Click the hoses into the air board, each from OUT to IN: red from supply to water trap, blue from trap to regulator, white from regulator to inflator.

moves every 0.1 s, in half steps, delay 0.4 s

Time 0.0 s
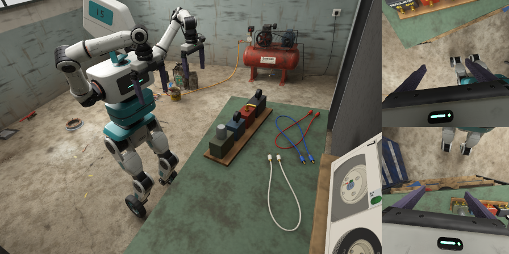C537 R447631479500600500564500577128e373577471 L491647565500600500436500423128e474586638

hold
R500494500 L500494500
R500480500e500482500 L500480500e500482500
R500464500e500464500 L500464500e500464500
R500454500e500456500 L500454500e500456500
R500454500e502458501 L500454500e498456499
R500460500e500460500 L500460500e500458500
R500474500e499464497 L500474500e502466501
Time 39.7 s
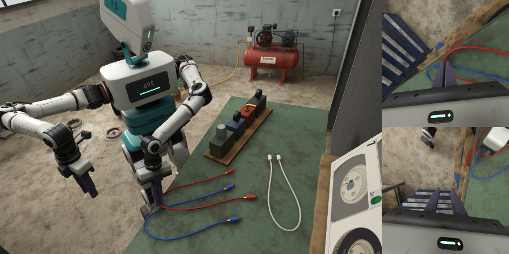C537 R394670383500600500585500447034e330606423 L446712397496596471584519552009e498628470

R504500502500502500500 L504454502
R505500504500506500500 L516434508500508500500
R505500507502506501500 L537430520503522499500
R506500505502506501500 L553444528505534498500
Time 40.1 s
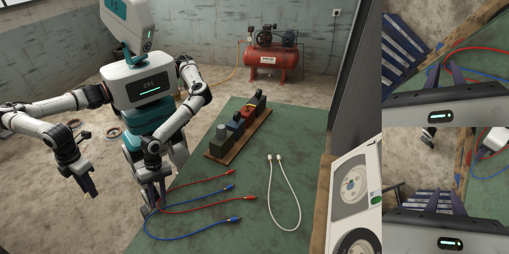C537 R394670383500600500585500447034e330606423 L446711397496596471584519552034e498627470

R506500505500506500500 L560464531506538496500
R506500505500506500500 L561482534509538495500
R506500505500508500500 L560492533510538494500
R506500505501508498500 L558496532511538492500
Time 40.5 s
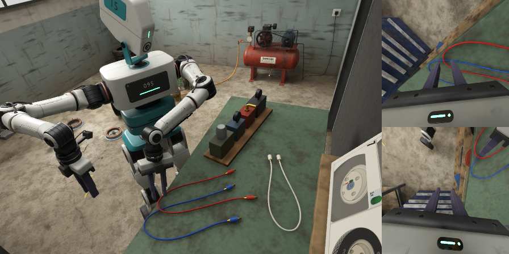C537 R395670384500600501583501444034e331606422 L451698400493596473589518542034e508619473

R506500505501508498500 L556498531511536492500
R504500506500508500500 L556500531511536490500
R505500507500508500500 L556500531511538490500
R506500505500508500500 L555500529513538491500
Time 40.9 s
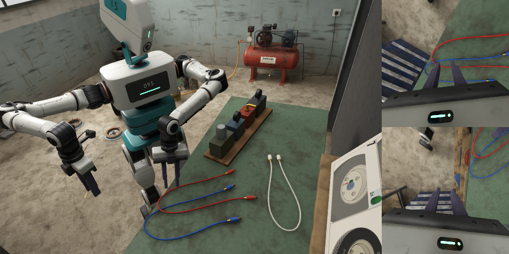C537 R396670385500600501579501439034e331606422 L465694407491598481598513515034e519618479

R506500505500510500500 L553500528514536489500
R506500505501510498500 L553502528512536488500
R506500505501508498500 L555500529511536490500
R505500507502508501500 L555500529511536492500
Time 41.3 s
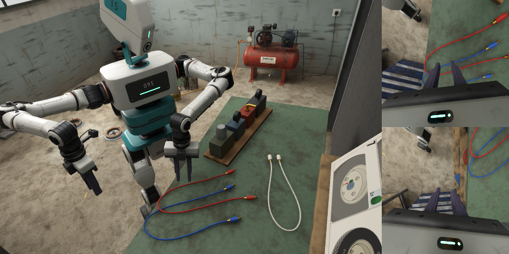C537 R397670386501600501576500435034e332606422 L477694414493599491599506488034e524618482

R506500505502508501500 L555500529511536492500
R505500504500508500500 L555500529510538494500e517492515
R505500504500508500500 L556500527510538494500e518490518
R505500504501508498500 L558502528510536494500
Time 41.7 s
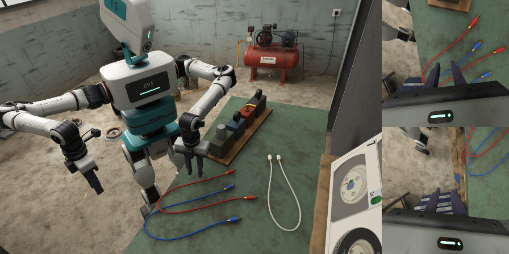C537 R399670387501600501571500429034e332605422 L489694420500600501592501461034e527618485

R505502504501506498500 L561502529508536493500
R505502504500506500500 L563504530506536492500
R506500505500506500500 L567506532506536492500
R506498505500506500500 L567514532506534492500
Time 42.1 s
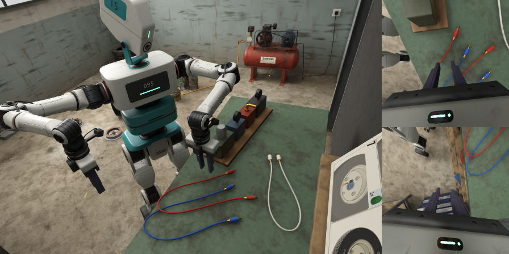C537 R400670389501600502566501425034e332605422 L501694426506600507577500437034e531616488

R505500504 L564522528506530492500
R505500504500504500500 L550530522504522495500
R505500504500506500500 L527538513502512496500
R505500504 L511534505501506498500
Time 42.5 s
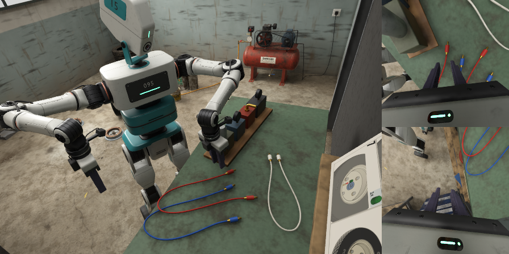C537 R401670390502600502563500422034e333605421 L515695433514599509557500418034e538616495

hold
R500500500
hold
hold
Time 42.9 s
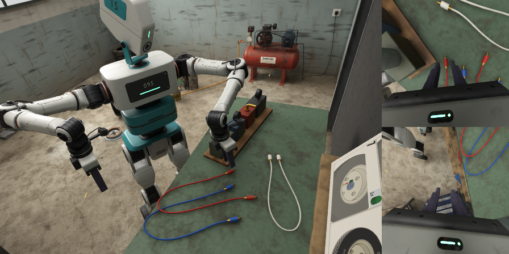C537 R402670391502600502560500420034e333604421 L524702437519598509545500411034e540619498

L500500500
L500504500
L496522498500502500500
L495542496500504500500
L495548496500504500500
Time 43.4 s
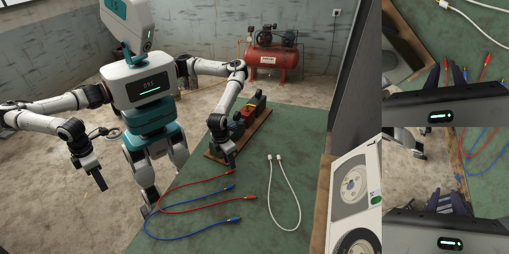C537 R402670391502600502560500420034e333604421 L524703437519598509544500410034e540619498

L497544496498504499500
L498536499
L500526500
L500514500
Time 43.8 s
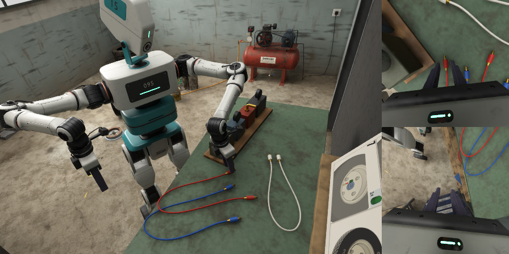C537 R402670391502600502560500420034e333604421 L524710436519598509542500409034e539623497

L500504500
hold
hold
L500504500500500500466
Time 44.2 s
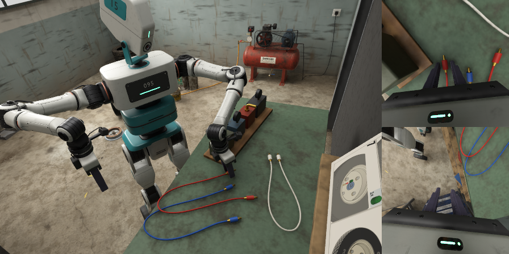C537 R402670391502600502560500420034e333604421 L523716436519598508541499409034e539626496

hold
hold
hold
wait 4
L500488500
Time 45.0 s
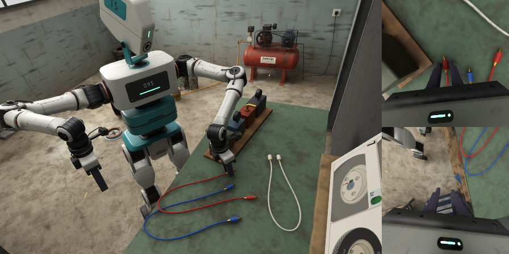C537 R402670391502600502560500420034e333604421 L523716437519598509541500409017e539626496

L497458501
L483432507500502500500
L459424520500506500500e504452511
L438434532502510501500e499454506
L421454540502512501500
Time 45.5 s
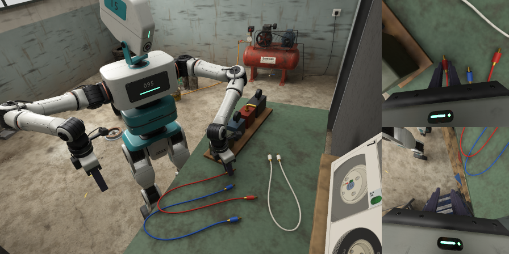C537 R402670391502600502560501420034e333605421 L523712437519598508541499409016e540624497

L410472543502514501500
L407478546502516501500
L407478546502518501500
L405480545502518501500
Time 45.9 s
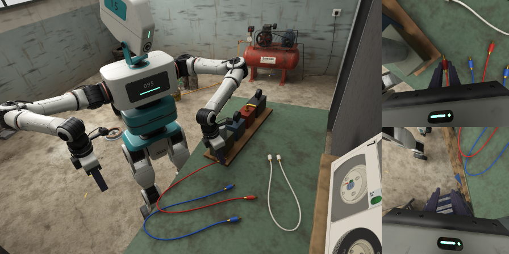C537 R402670391502600502560500420034e333605421 L510698443520598506535499406016e540615498

L410482543502514501500
L419482539502512501500
L430486535502510501500
L442488528500508500500
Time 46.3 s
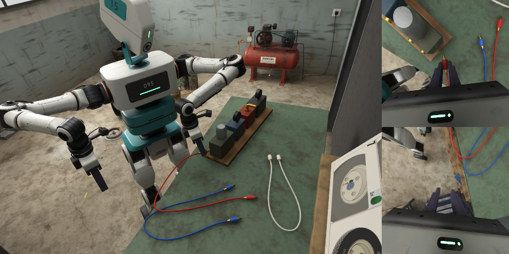C537 R402670391502600502560500420034e333605421 L490693453521598504522499402016e535611494

L462492519
L483496507501502503500e491492496
L497500501
hold
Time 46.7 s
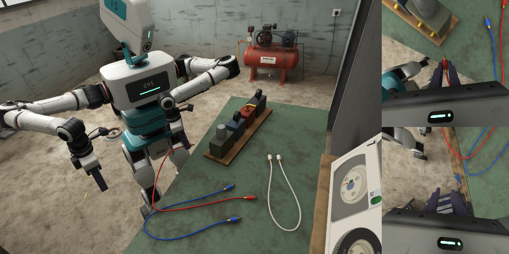C537 R402670391502600502560500420034e333605421 L474690461522598502514499401016e528609487

hold
B500500503
B500500513
B500500528
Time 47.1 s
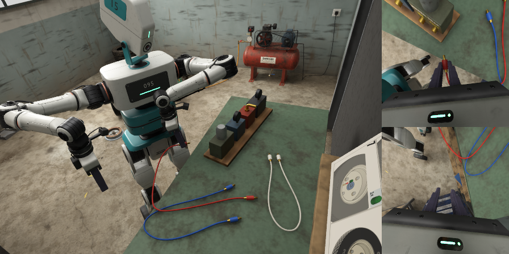C537 R402670391502600502560500420034e333605421 L472689462521598503514500401016e527608487

L502500501 B500500542
R504500500 B500500553
L502500501 B500500562
B500500569
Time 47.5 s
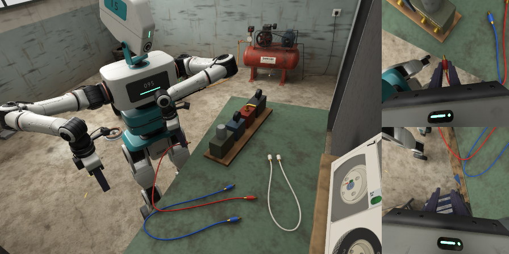C537 R408670390502600502563500422034e337605418 L475689464521598504518500402016e528608491

B500500572
B500500571
B500500568
B500500562
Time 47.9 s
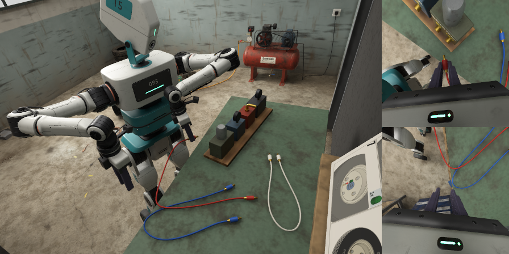C537 R433670390501600502576501435034e359604404 L485689475519598507536500407016e533608512

B500500553
R500500500501500498500 B500500541
R498500499 B500500528
B500500513
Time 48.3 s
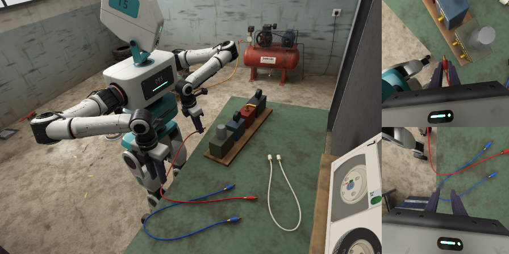C537 R461670395500600502588501453034e385604394 L494690489517598511554500416016e533608535

R496500498 L499500497
hold
hold
hold
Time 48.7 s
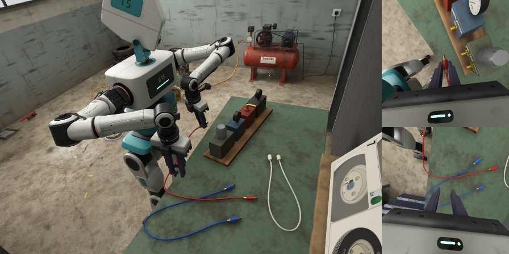C537 R472670400501600503592500461034e397605391 L497690496516598512562500421016e532608546

R526510501501510498500
R552522503503522499500
R565530503505530498500
R567530503504536497500
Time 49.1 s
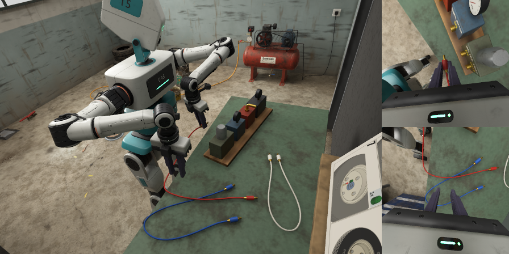C537 R472670399501600503592500461034e396605391 L497690496516598513561500421016e532608545

R564528502503538495500
R563526503503538495500
R561524503504538495500
R559524502503538495500e542498509
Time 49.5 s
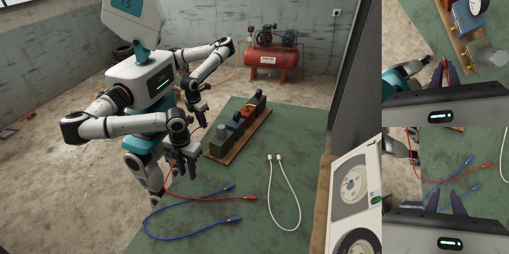C537 R485676400503600505581501442034e408603392 L497690496516598513561500421016e532608545

R555524500503538493500e538498509
R555522502503538493500
R555522502503538495500
R557524501501538494500
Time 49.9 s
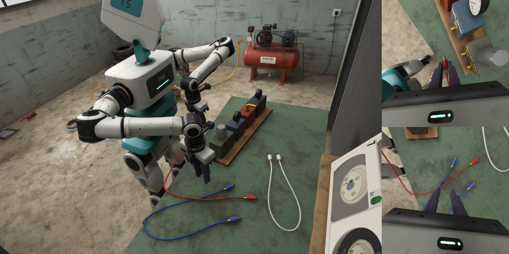C537 R498681401507600506561501421034e419604393 L497690496516598513561500421016e531608545

R557524501501536494500
R558526499501536494500
R563528499499538493500
R563534499499538493500
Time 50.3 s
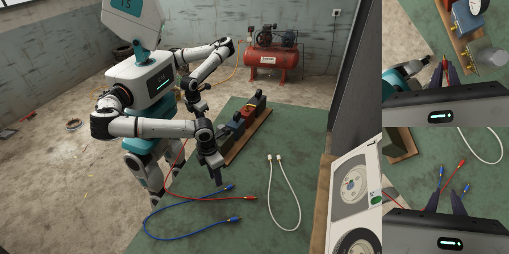C537 R510686401513599506536501407034e428605395 L497690496517598513561500421016e532608545

R559538502501534494500
R551542500501528494500
R538544498498518495500
R525540499499508497500
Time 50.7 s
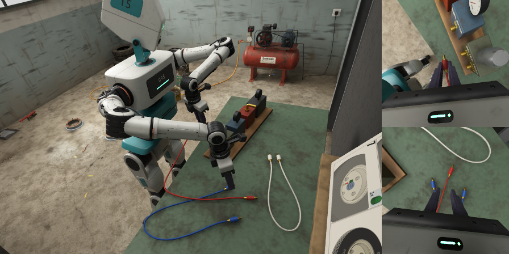C537 R524693401518598502508500400034e439608399 L497690496517598513561500421016e532608545

R512524499
R503508499498500499500
hold
R500498500
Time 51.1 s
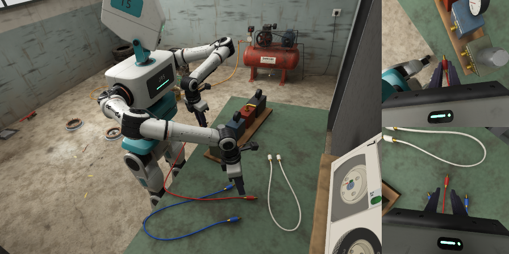C537 R532702401520598499493501400034e447614403 L497690496516598513561500421016e532608545

hold
hold
R516518499
R530536497
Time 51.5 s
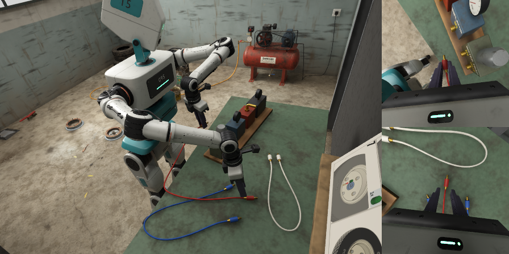C537 R533703401521598498493500400034e447614403 L497690496516598513561500421016e532608545

R530548497
R524546496
R514538498
R506528501
R502514501
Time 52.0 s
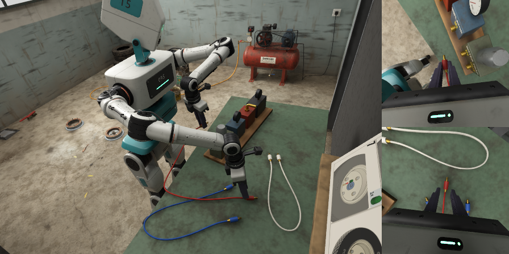C537 R537708400520598499493500400034e453620407 L497690496516598513561500421016e532608545

R500504500
hold
hold
R500504500500500500466
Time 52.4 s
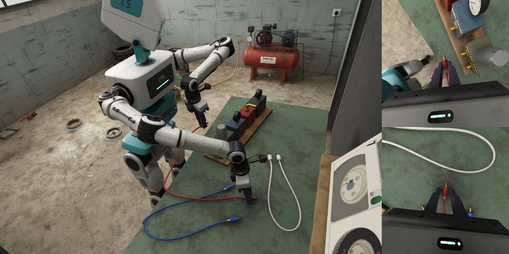C537 R540716400521598499493500400034e455624409 L497690496516598513561500421016e532608545

hold
hold
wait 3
R500490500 L506502510500506500500
R500466500 L518504531499516502500
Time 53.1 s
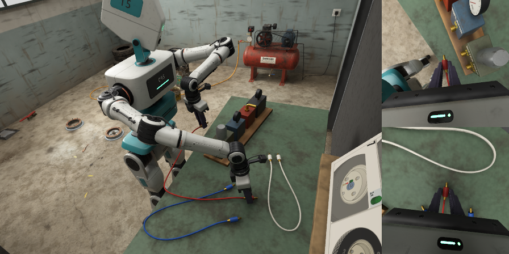C537 R540716400521598499493500400017e455624409 L497690496516598513561500421016e532608545

R497442507500502500500e489456495 L527506546497524505500
R488428521500506500500 L530508554496530509500
R481430535502510501500 L528510553495534511500
R472440549502512501500 L525510550496534513500
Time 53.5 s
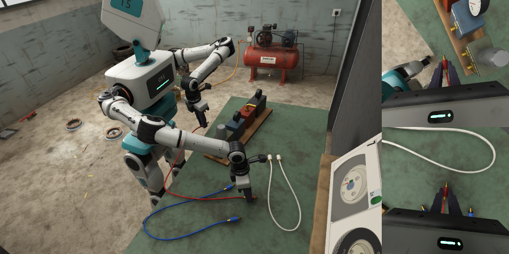C537 R540713400521598499493500400017e455622408 L499690499517598511557500418016e533608549

R464452561502516501500 L524510547497534512500
R461462568499518502500 L523508544497534512500
R459472571501520503500 L523508544500536509500
R460476574501520503500e486470502 L523510544501536507500
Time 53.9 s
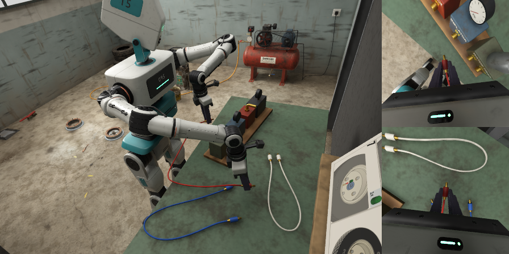C537 R536698407521598497486500401017e450610406 L505692510510599504535500406016e537612570

R458478573502520501500e489474504 L525510545500536504500
R458478573502520501500e494468513 L527510546501538503500
R460478574500522500500e499464520 L526510548501538498500
R460478574499522502500e505464522 L527512546501538494500
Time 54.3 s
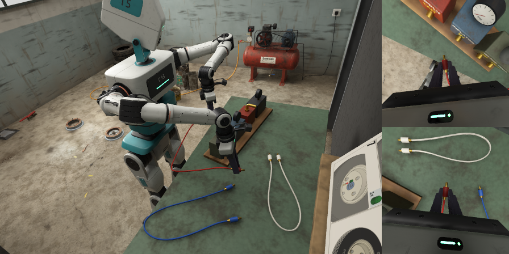C537 R527691423520598494472500404017e445600406 L510694520503600500509500400016e536616588

R460478574501520503500e506464525 L529512545500536491500
R458478573502520501500 L529514545498536490500
R458480573502518501500 L532516544497534488500
R461480572501516503500 L538518541495534487500
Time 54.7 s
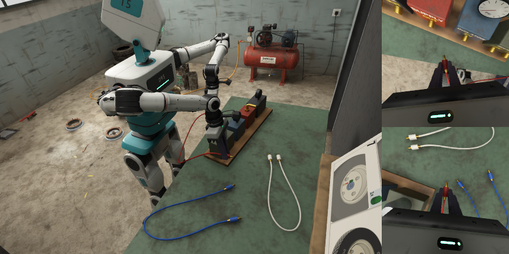C537 R518686439520598491457500410017e445592410 L516696530504600499480500402016e531619603

R466488566501514503500 L543524532494532488500
R476496559500510500500 L548528521494530488500
R491508538500506500500 L547526505495522491500
R506518512 L540524490498512495500
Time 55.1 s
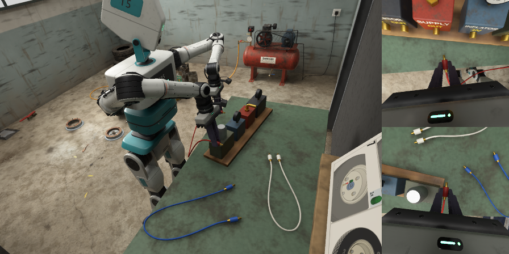C537 R509682455518598489445500417017e446585417 L523700540512599494455500411016e523622617

R512520497 L527518484499504497500
L513508491
L503500499498500499500
hold
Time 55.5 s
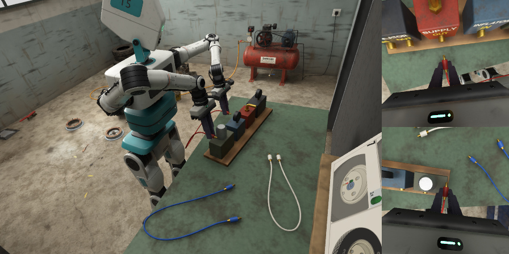C537 R506683463517598487440500420017e450583422 L533706541516598489441500419016e519625622

hold
R501502498 L501500498
R500510500 L509500491501500503500
R498520499 L519500484e515490483
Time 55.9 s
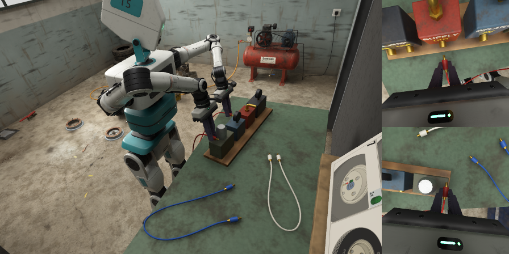C537 R507684463517598488440500420017e451584422 L535707540517598488441500420016e520625622

R498524499 L522500482
R500522500 L518498486
R499518502 L512498488
R500514500 L511500492
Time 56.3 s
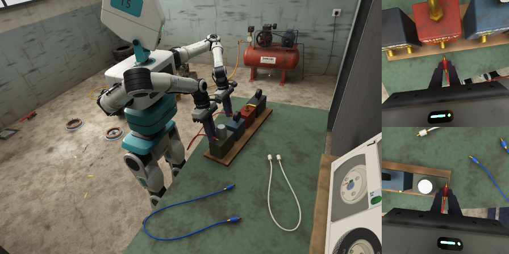C537 R507686463517598488440500420017e452585422 L537707538516598488441500420016e522624620

R500518500 L511500492
R500522500 L511500492
R500524500
hold
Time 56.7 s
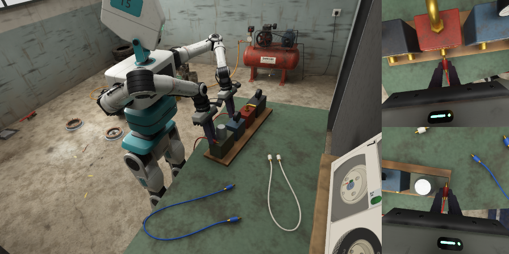C537 R507689463517598488440500420017e453586422 L539707536516598489441500419016e524624617

hold
R497524501 L511500492496502498500
R496526503 L515500487
R494526504e509502509 L519500484497500496500
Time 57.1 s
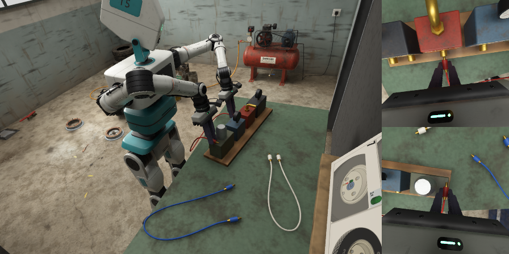C537 R507689463518598488440501420017e453586422 L540707536516598489441500419016e524624616

R493526505 L521500484497500496500
R492526507 L522500482495500496500
L525500481
R490526506
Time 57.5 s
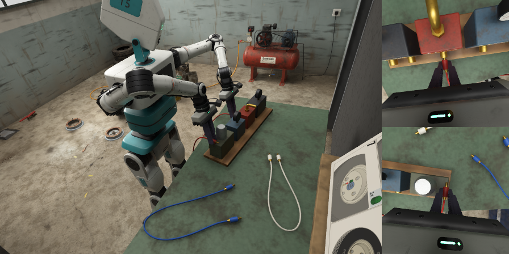C537 R507689463519597487440501420017e453586422 L541707535516598488441500420016e525624615

hold
hold
hold
R495526502 L511500492496502498500
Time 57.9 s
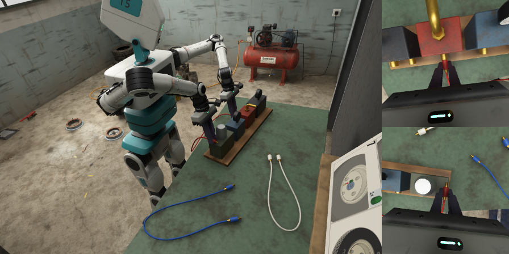C537 R507689463519597487440501420017e453585423 L542707534516598488441500419016e525624615

R498524499 L504498497498502499500
R501520498 L498498499500500500500
R501516498 L495498502
R502514496
